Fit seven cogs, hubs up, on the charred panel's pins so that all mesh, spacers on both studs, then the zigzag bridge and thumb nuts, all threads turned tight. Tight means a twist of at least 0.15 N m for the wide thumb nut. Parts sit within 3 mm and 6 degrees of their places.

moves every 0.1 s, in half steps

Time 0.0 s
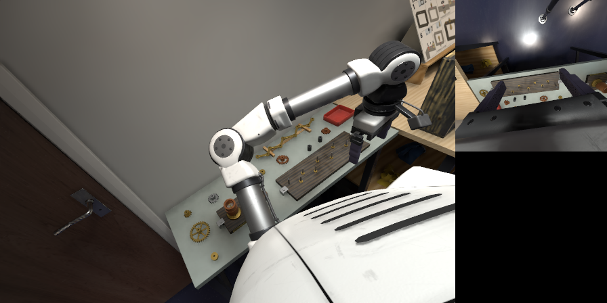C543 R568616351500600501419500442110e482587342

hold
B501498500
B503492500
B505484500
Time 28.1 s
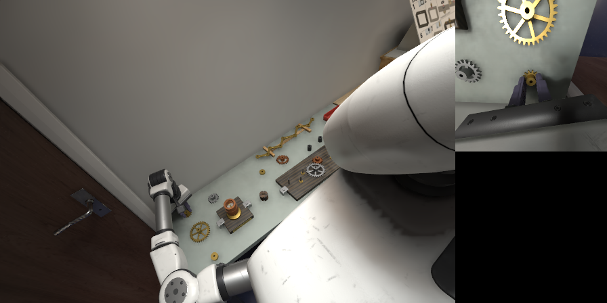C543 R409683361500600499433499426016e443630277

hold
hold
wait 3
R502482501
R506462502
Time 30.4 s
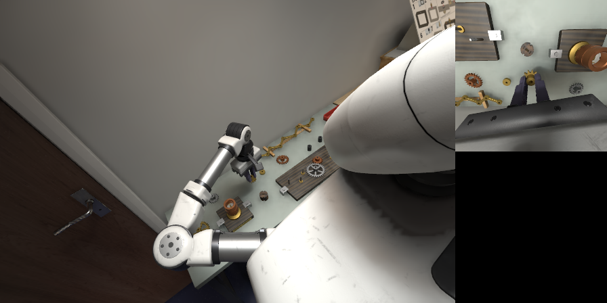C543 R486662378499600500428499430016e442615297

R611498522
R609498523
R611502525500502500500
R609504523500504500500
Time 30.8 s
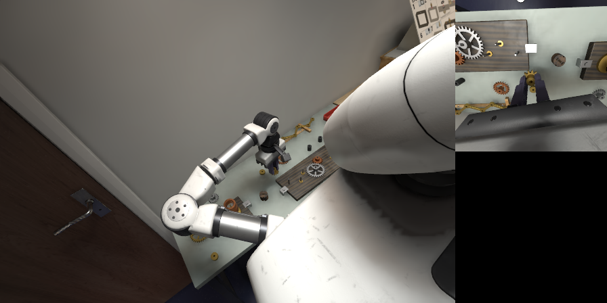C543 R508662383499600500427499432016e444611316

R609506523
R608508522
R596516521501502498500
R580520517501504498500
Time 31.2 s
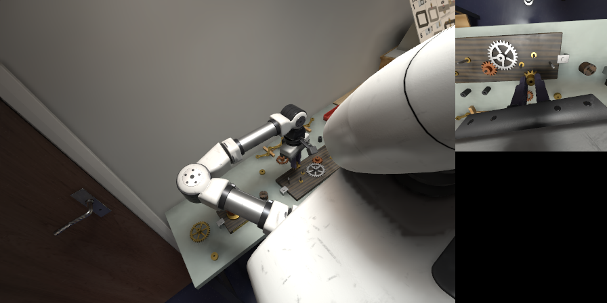C543 R529665387500600500426500433016e452607337

R549526511
R524526505
R506518502
R500508500
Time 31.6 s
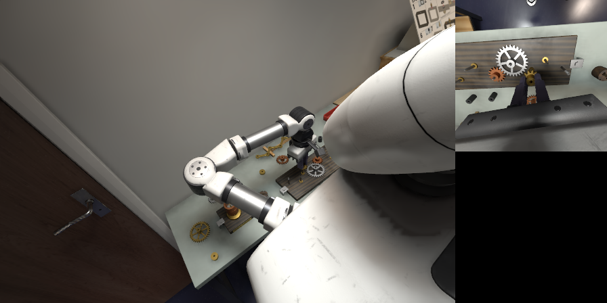C543 R534669388500600500425500434016e455609343

R500502500
hold
hold
R500502500500502500500
R498506499500508500500
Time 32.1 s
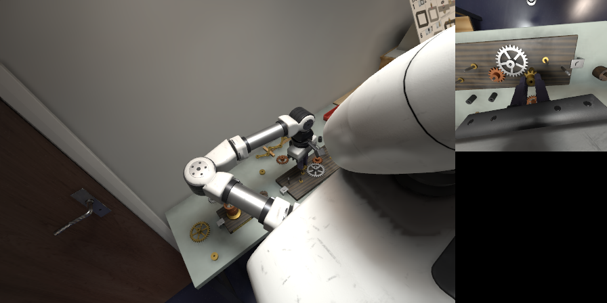C543 R534670388500600500424500434016e455609343

R500510497500510500500
R501510498
R500510500
R500510500
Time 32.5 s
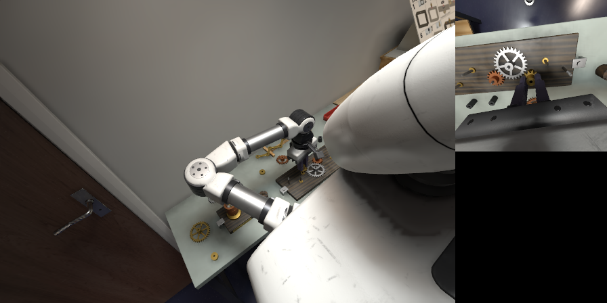C543 R534672388500600500422500437016e455610344

R500510500
R502512501
R502512501
R500512500
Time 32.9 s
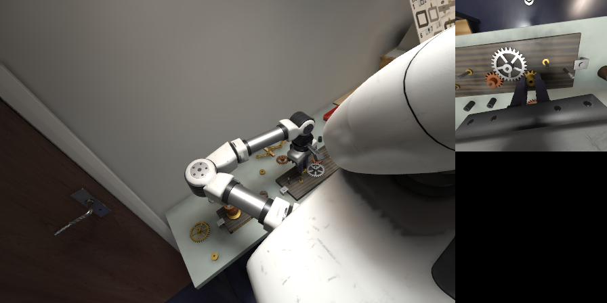C543 R534674388500600500422500437016e455611344

R500510500
R500510500
R502510501
R502512501
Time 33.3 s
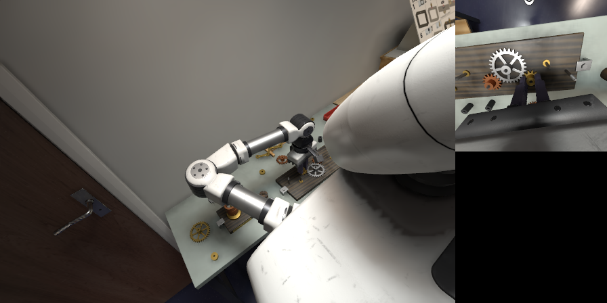C543 R534676388500600500422500437016e454612344

R502510501
R500510500
R500508500
hold
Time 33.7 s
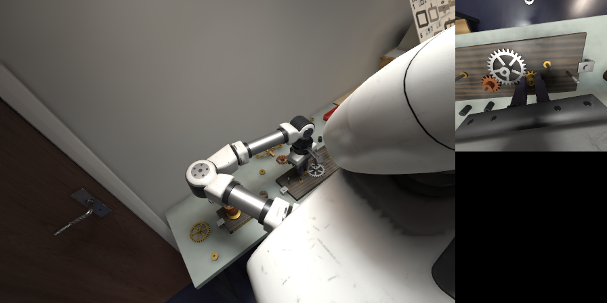C543 R534678388500600500422500437016e454613344

hold
R500500500
hold
hold
hold
R500500500500500500513
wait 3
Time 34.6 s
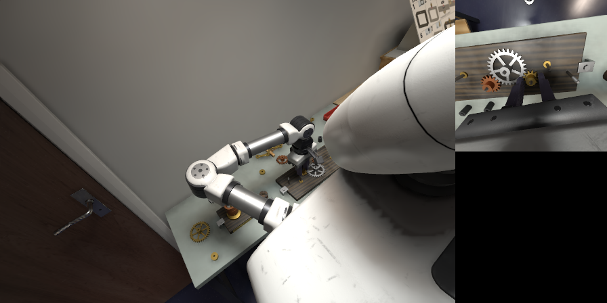C543 R534678388500600500422500437029e454613344

R500494500
R500478500
R497456500
R488432496
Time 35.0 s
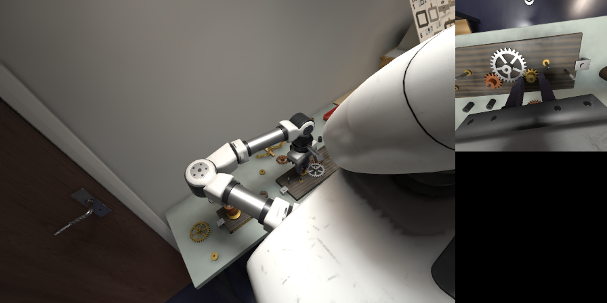C543 R534674388500600500422500437029e454611344

R471420489500498500500
R445426477
R422446467
R407470461498498499500
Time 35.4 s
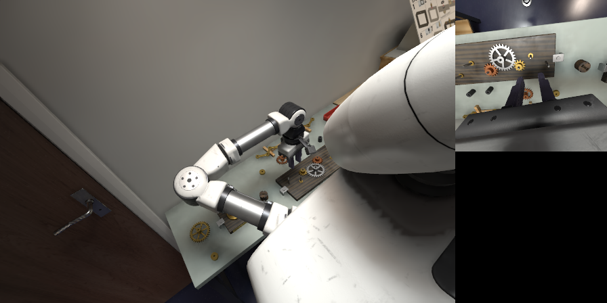C543 R524659384500600501423501437029e449606331

R400488456
R397498454499498502500
R397500454499498502500
R398500457
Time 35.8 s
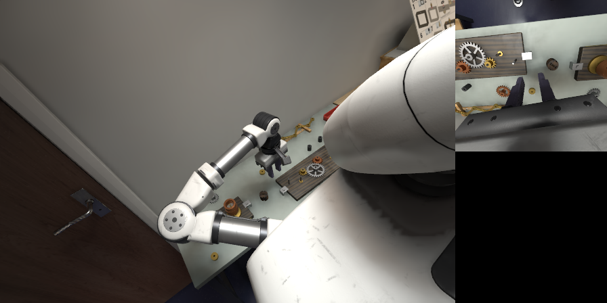C543 R503658375500600500423500436029e443611308

R398500457500498500500
R398500457e504500384
R396500456499498502500e511488387
R396500456499498502500e516496400
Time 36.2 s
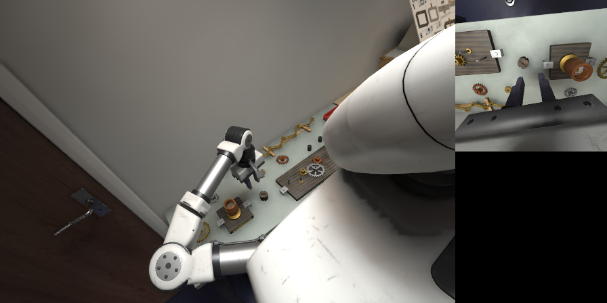C543 R482658365501600500424501435029e443613285

R396502456499498502500e518506411
R396502456e525490416
R396500456500498503500e527486423
R396500456502496501500
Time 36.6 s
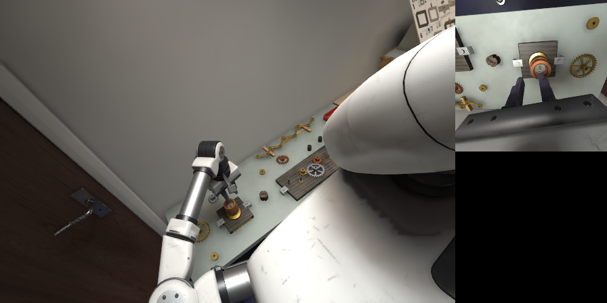C543 R461658356500600500425500434029e448613267

R398506457
R399512455
R400520456499498502500
R404532459
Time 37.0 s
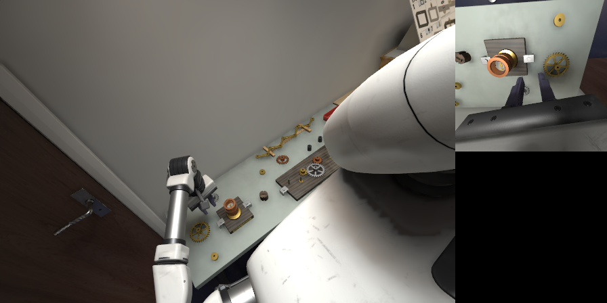C543 R441660347501600500426501433029e451617258

R413548463
R431564472
R454568481500498503500
R479556492
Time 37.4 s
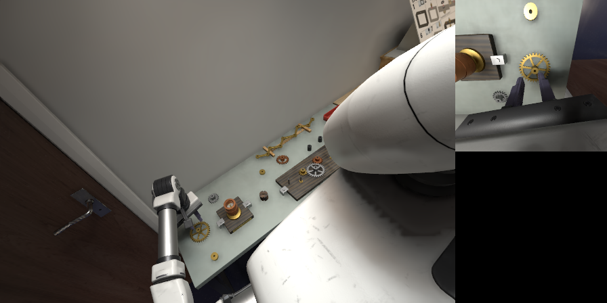C543 R426671340501600500427500432029e452624254

R494538498
R500518500500500500500
hold
hold
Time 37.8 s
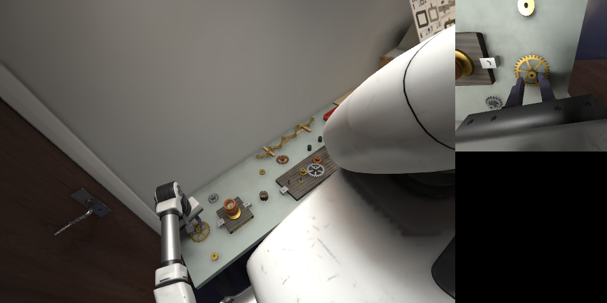C543 R425676340500600500427500432029e453627254

hold
R500514500
R498530499
R498536499
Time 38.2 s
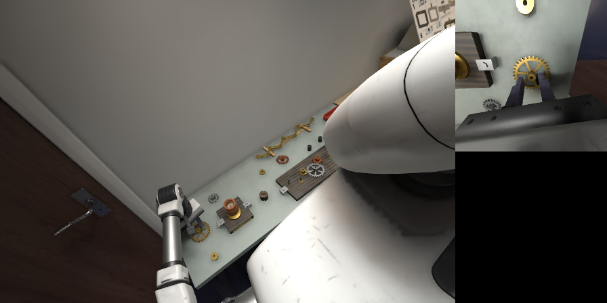C543 R425680340500600500427500432029e453628254

R500530500
R501516498
R501506498
hold
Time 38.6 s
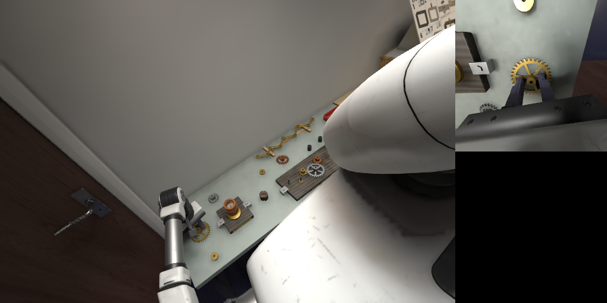C543 R425683340500600500427500432029e453630253

R502500501500500500471
hold
hold
hold
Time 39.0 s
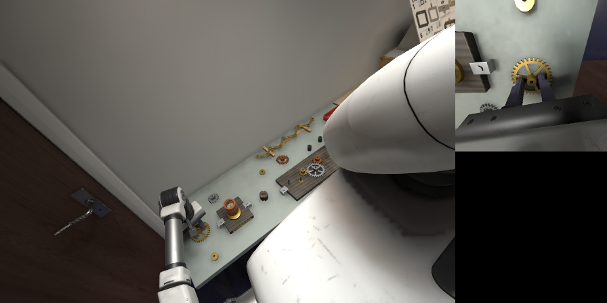C543 R425683340500600500427500432024e453630253

hold
hold
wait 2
R498482499
R500458500
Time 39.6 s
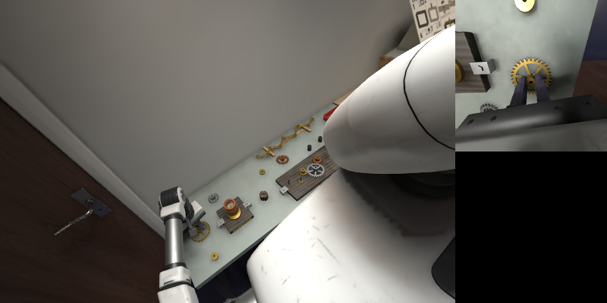C543 R425682340500600500427500432017e453629253

R500428500
R505408504500502500500
R522402511
R545410520500502500500
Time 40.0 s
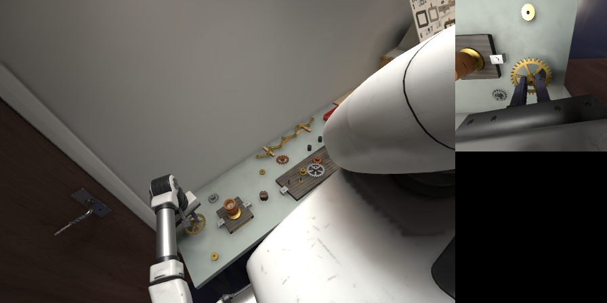C543 R427665341500600500427500432017e453621254

R572436531500502500500
R592460540500504500500
R604482544
R606494546
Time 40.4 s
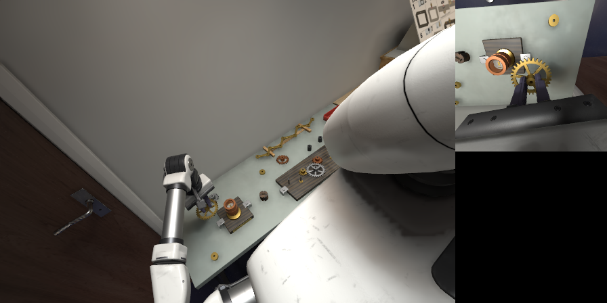C543 R444656348499600500425499434017e451614259

R606500546500502497500
R607500547500504497500
R607500547
R606500546500502500500
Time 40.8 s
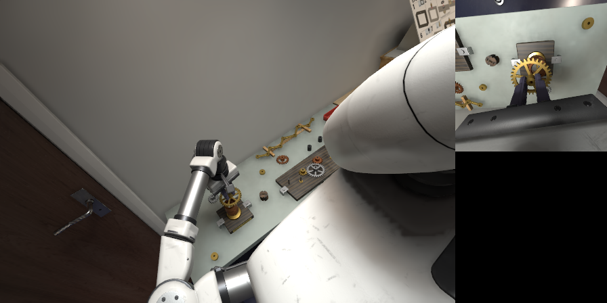C543 R465656358500600500424499435017e447610270

R606500546500502500500
R606500546501502498500
R607500547501504498500
R606500546e500466602
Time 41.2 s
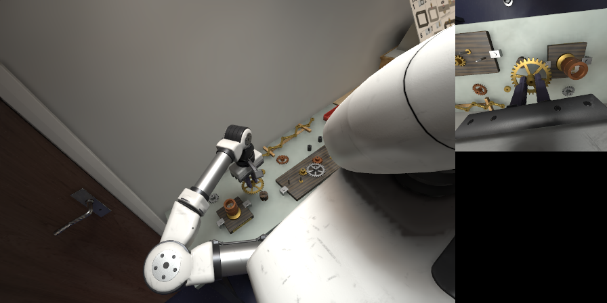C543 R487656367499600500423500436017e444605287

R606500546e508462608
R606498546498502499500e514462612
R604498547e518474617
R604500547501502498500e521504627
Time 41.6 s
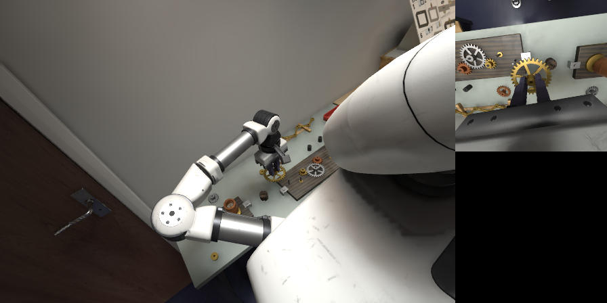C543 R508656377499600499422499438017e447598310

R606500546501502498500e528510627
R606500546501504498500
R604498547e551504622
R606500546500502500500e557516622
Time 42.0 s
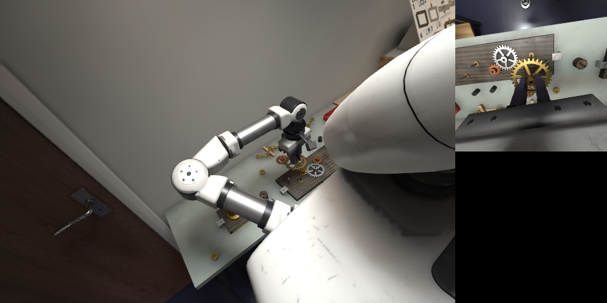C543 R530656386500600500421500439017e454598336

R606504546500502500500e567512614
R606508546500504500500
R603514546
R601522545
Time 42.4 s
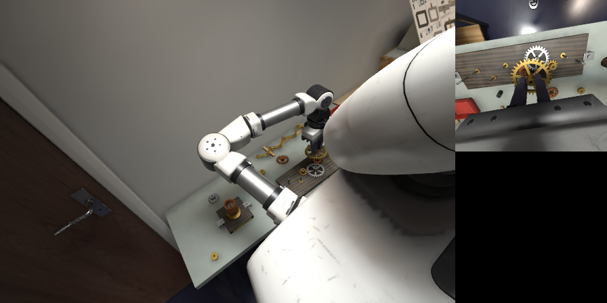C543 R551658395499600499420499440017e469600358

R588536540501502498500
R572546531
R543548519501502498500
R518540509
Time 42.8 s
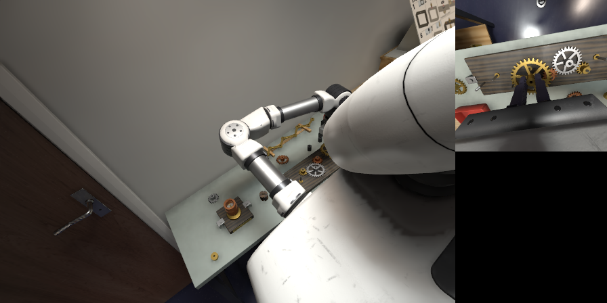C543 R567666402500600499419499441017e482603370

R503524502
R500510500
hold
hold
